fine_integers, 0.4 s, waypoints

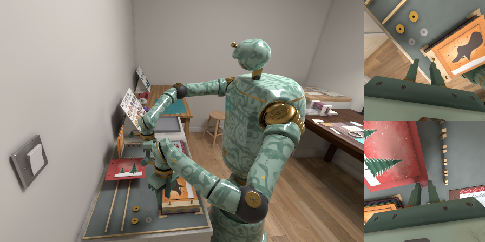R 551 -42 872, 0 0 -100, 4 -100 0, 18. L 482 261 909, 1 1 -100, -75 -67 -1, 29. Base. Camera 504 763 1462, -13 -90 -42, -99 13 5
55141,-4156,87175,-31409,-616,-42,1791,48151,26060,90900,-28558,12769,-6,2924,0,0,0

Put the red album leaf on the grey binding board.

55287,-4322,82721,-31401,-136,-112,18,42069,24480,89874,-31353,1582,95,2924,29,12,4
